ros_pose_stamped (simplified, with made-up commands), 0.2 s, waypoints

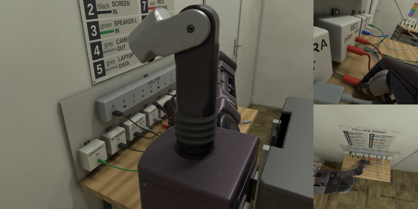R 418 -558 874, 43 -6 -90, -15 -99 -1, 0, tips 14 32 105, 14 45 106, 6 37 56, -8 34 51, -18 33 45. Base. Camera -82 302 1422, 51 -76 -40, -84 -54 -5
pose: {position: {x: 0.4181, y: -0.5584, z: 0.8735}, orientation: {x: 0.972, y: -0.073, z: 0.224, w: 0.014}}
gripper: {position: 0.0000}
thumb: {thumb_x: 0.0139, thumb_y: 0.0322, thumb_z: 0.1048}
index: {index_x: 0.0137, index_y: 0.0447, index_z: 0.1057}
middle: {middle_x: 0.0055, middle_y: 0.0368, middle_z: 0.0558}
ring: {ring_x: -0.0084, ring_y: 0.0336, ring_z: 0.0506}
little: {little_x: -0.0178, little_y: 0.0333, little_z: 0.0455}
base: {forward: 0.0000, left: 0.0000, turn_left: 0.000}

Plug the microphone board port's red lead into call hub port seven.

pose: {position: {x: 0.4040, y: -0.5584, z: 0.8768}, orientation: {x: 0.972, y: -0.071, z: 0.224, w: 0.016}}
thumb: {thumb_x: 0.0139, thumb_y: 0.0472, thumb_z: 0.0988}
index: {index_x: 0.0167, index_y: 0.0297, index_z: 0.0997}
middle: {middle_x: 0.0055, middle_y: 0.0367, middle_z: 0.0538}
ring: {ring_x: -0.0084, ring_y: 0.0337, ring_z: 0.0492}
little: {little_x: -0.0176, little_y: 0.0336, little_z: 0.0440}
base: {forward: 0.0000, left: -0.0001, turn_left: 0.000}
